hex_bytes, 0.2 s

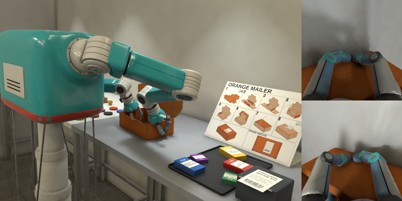R 77 418 1233, 40 86 31, -91 37 16, 11, tips 0 -12 120, 12 0 120, 0 13 120, -12 0 120. L -65 426 1428, 32 91 27, 11 -32 94, 15, tips 0 12 121, 11 0 121, 0 -17 120, -15 0 122. Base. Camera 448, 1 21 98, 100 -4 0

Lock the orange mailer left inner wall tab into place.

800800800800800800FF58008008008008008008008008008008008007F180D7E17A47BA7F5FFB800800800800800800800800800800800800800800800
